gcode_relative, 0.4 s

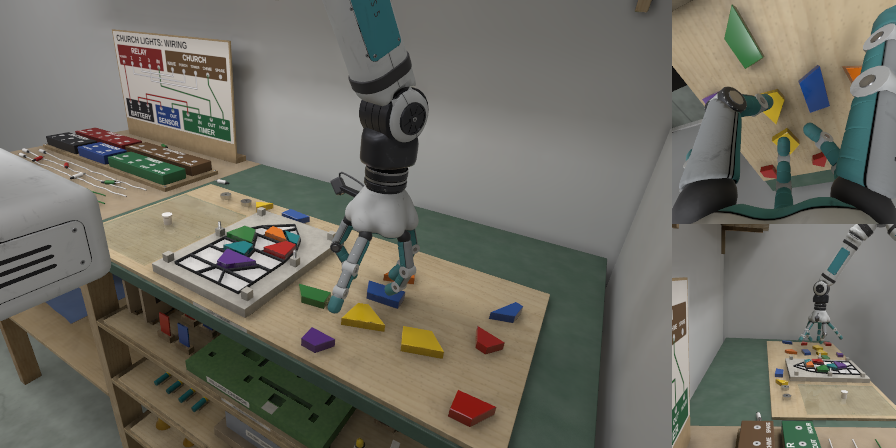R 514 -177 84, 0 1 -100, 35 -94 -1, 53, tips 0 -34 147, 112 -36 130, 20 28 146, -20 28 147, -113 -36 129. Base. Camera 20 -423 438, 75 49 -44, 57 -82 5

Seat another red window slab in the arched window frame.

G91 G1 X23.7 Y-105.3 Z-1.3 A0.0 B-0.2 C-0.5 S52.6
